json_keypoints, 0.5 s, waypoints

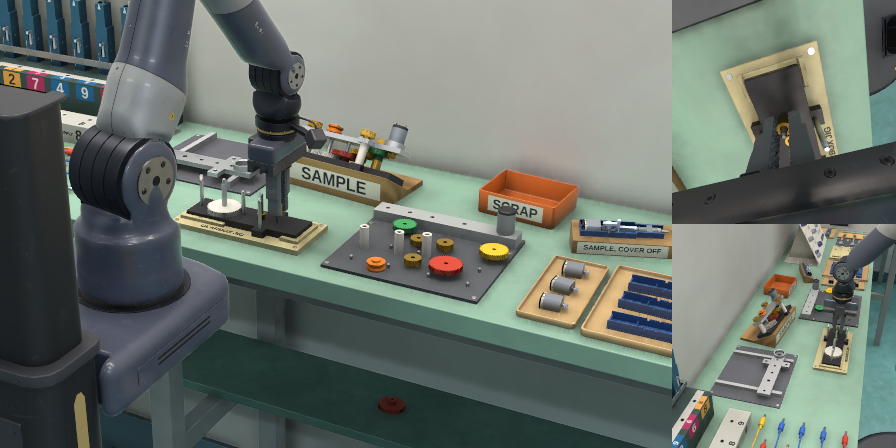R 384 -53 47, 0 0 -100, -100 0 0, 13. Base. Camera -1055 -851 782, 82 39 -42, 44 -90 1
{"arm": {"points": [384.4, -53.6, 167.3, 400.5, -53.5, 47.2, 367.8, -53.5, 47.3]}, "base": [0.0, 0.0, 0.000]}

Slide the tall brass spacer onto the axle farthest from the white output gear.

{"arm": {"points": [384.4, -53.2, 154.5, 394.3, -53.1, 34.5, 374.0, -53.1, 34.6]}, "base": [0.1, 0.0, 0.000]}
